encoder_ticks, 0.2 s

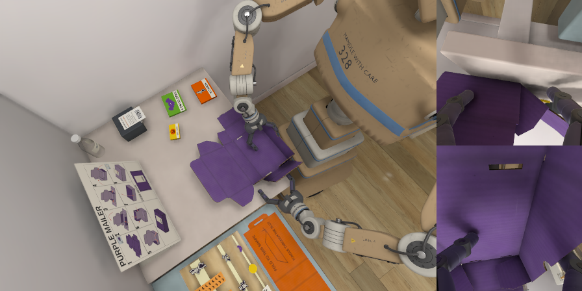R joints 81 11 -116 77 -39 21 -28, 345 -19 28, -25 48 -84, -96 -19 18, 86, tips 0 -51 146, 0 51 146. L joints 65 45 -112 82 -6 29 -28, 399 150 28, 12 -84 -54, 95 25 -18, 103, tips 0 61 146, 0 -59 147. Torso joints 505. Base. Camera 603 254 971, -7 -34 -94, -92 39 -7
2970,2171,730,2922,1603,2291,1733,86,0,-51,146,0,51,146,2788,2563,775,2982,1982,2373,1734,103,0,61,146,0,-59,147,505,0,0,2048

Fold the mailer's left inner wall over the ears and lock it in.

2961,2155,722,2887,1595,2323,1728,71,0,-48,146,0,49,147,2809,2504,758,2902,1956,2451,1707,106,0,61,146,0,-61,147,504,0,0,2048
